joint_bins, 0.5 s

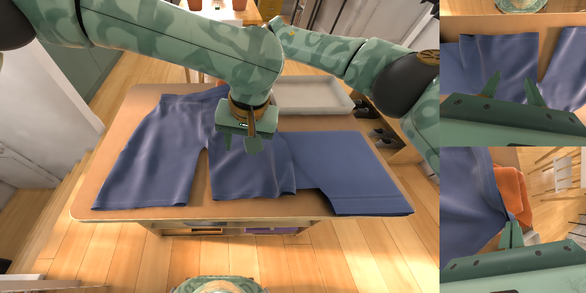R joints 103 13 -99 50 -118 63 -63, 767 -108 107, 54 11 -83, 84 -3 54, 2. L joints 124 3 -107 99 131 -84 102, 435 -51 132, 6 -2 -100, 23 97 -1, 50. Torso joints 235. Base. Head 0 53. Camera 186 0 461, 61 0 -80, 0 -100 0

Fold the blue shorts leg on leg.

128 128 128 128 128 128 128 8 116 76 125 95 123 151 170 124 128 128 128 128 128 128
